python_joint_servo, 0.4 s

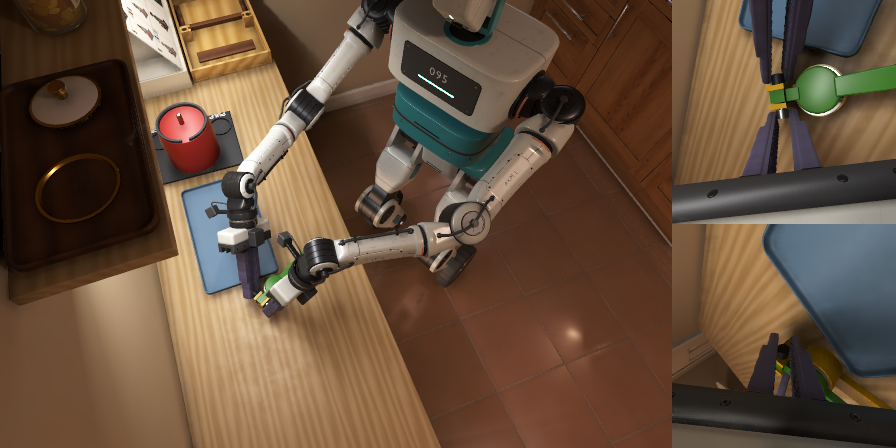R joints 54 7 -28 55 -130 63 91, 716 -47 820, 47 53 -70, -81 -6 -59, 16. L joints 73 4 -64 43 59 -65 125, 711 20 821, 40 -26 -88, -91 -7 -40, 16. Torso joints 299. Base. Camera 857 370 1875, -34 -33 -88, -69 72 0
right.servo_j([0.937, 0.118, -0.481, 0.956, -2.274, 1.106, 1.595])
right.gripper.move(0.016)
left.servo_j([1.270, 0.066, -1.116, 0.755, 1.037, -1.128, 2.186])
left.gripper.move(0.016)
torso.move(0.299)
base.move(0.000, 0.000, 0.000)

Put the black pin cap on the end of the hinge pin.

right.servo_j([0.937, 0.116, -0.483, 0.955, -2.275, 1.105, 1.598])
right.gripper.move(0.031)
left.servo_j([1.272, 0.063, -1.118, 0.757, 1.035, -1.130, 2.192])
left.gripper.move(0.031)
